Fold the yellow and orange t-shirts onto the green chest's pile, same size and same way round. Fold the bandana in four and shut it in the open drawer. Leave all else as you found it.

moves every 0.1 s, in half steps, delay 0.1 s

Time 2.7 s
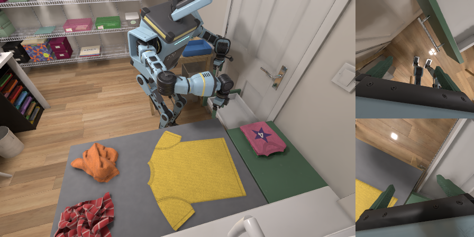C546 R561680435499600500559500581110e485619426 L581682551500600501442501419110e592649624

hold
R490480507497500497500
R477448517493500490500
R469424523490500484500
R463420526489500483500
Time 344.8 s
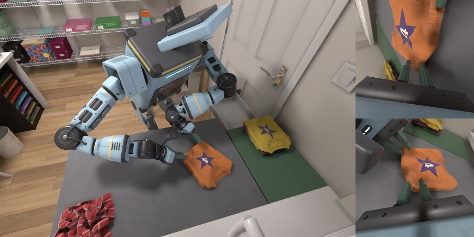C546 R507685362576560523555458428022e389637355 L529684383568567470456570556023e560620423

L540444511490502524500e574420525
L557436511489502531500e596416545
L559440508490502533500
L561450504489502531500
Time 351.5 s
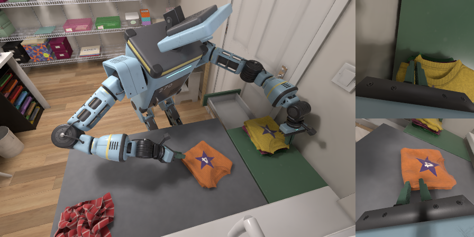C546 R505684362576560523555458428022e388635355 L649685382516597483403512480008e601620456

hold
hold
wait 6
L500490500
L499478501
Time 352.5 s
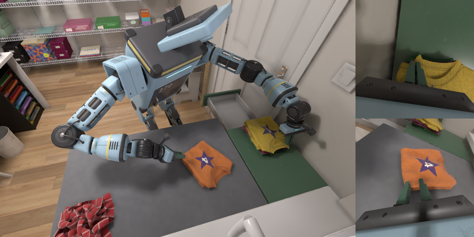C546 R505684362576560523555458428022e388635355 L649685382516597483403512480003e601620456

L499472501501500501500
L497474503
L492474503
L492474506
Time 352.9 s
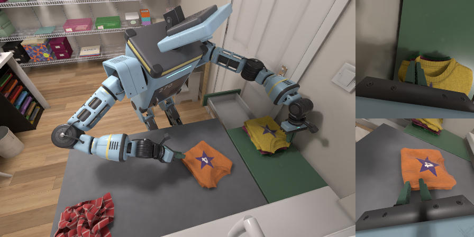C546 R505684362576560523555458428022e388635355 L648679382515597483403512480003e603617458

L489476506
L486480506
hold
hold
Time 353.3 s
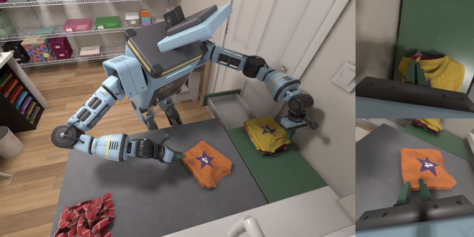C546 R505684362576560523555458428022e388635355 L646674383516597483403512480003e605615462

L500500500
hold
hold
hold
L490488504497500494500
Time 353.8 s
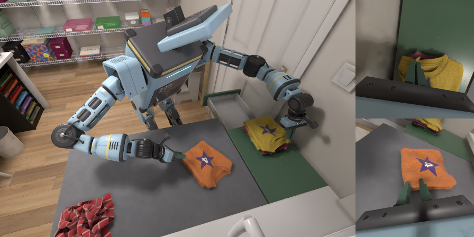C546 R505684362576560523555458428022e388635355 L646674383515597483403512480003e605615462

L480474511496500490500
L476468519494502489500
L475472517494502489500
L473478516493502487500e517482545
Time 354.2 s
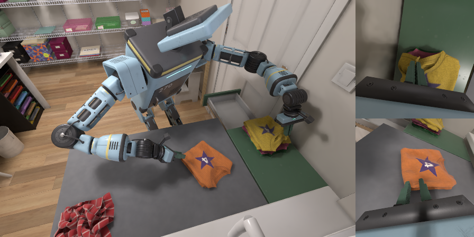C546 R505684362576560523555458428022e388635355 L642669386522595480404518480003e609613469

L470484519493502487500
L468492524493502487500
L468496524496502487500
L468498521496502487500
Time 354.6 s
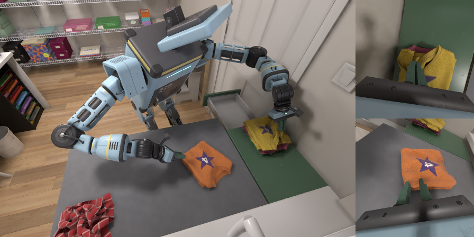C546 R505684362576560523555458428022e388635355 L634666390533591474406528480003e612611481

L468498521496502487500
L466500523496504487500
L469500523496504487500
L469500523496502487500
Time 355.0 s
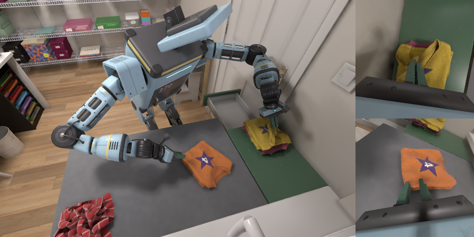C546 R505684362576560523555458428022e388635355 L628665394540587471408535481003e613611486

L468500521494502489500e503496520
L469502523496504487500
L469506523496504487500
L469514523497502489500
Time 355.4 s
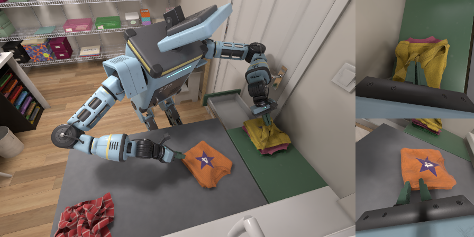C546 R505684362576560523555458428022e388635355 L621666400548581466412544481003e614611492

L470516521497502489500
L472520520497504489500
L473520519497504489500
L484512510
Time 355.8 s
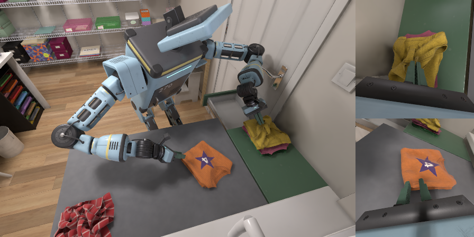C546 R505684362576560523555458428022e388635355 L615669404553576463415550482003e614613493

L494504503500500497500
hold
hold
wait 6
R510478493510508501503
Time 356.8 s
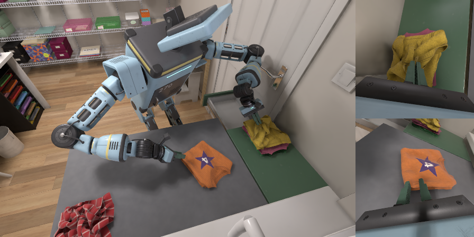C546 R505684362576560523555458428022e388635355 L614670404555575463416552482003e614615494

R521456487520518503505
R525448486524520504500
R528452486524520504500
R530458487524522504500
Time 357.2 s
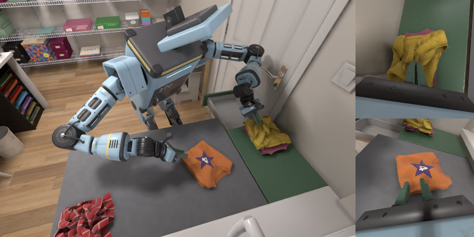C546 R510676359578559522547470417027e391636353 L614670404555575463416552482003e614615494

R531462486524522504503
R534470486524520504500
R537478486524520504500
R538484487524522504500
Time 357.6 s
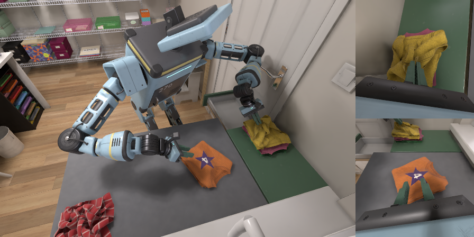C546 R516669357579558521535485408030e395639351 L614670404555575463416552482003e614615494

R540488488524522504500
R542492488524520504500
R545492488524520504500
R548492491524522504500
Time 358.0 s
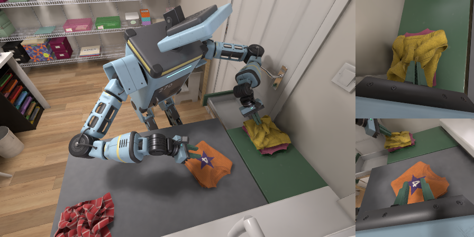C546 R526666354580557519519506402030e407647349 L614670404555575463416552482003e614615494

R551492494523522503503
R554492494523520503500
R555492493524520504500
R557494494524522504500
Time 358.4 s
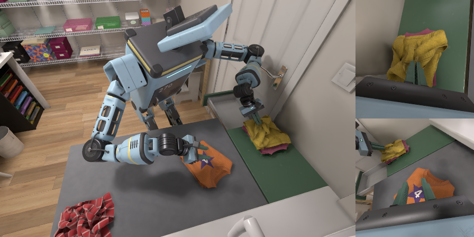C546 R535664353581556516505521402033e416652348 L614670404555575463416552482003e614615494

R557494497524522504500
R558494498524520504500
R559496497524520504500
R559498497523522503500
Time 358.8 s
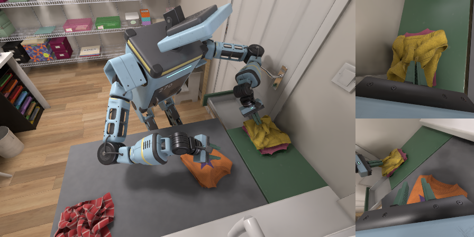C546 R548663352581557514489539408033e430656348 L614670404555575463416552482003e614615494

R558498498524522504503
R557498500524522504500
R557498500524520504500
R557500500524520504500
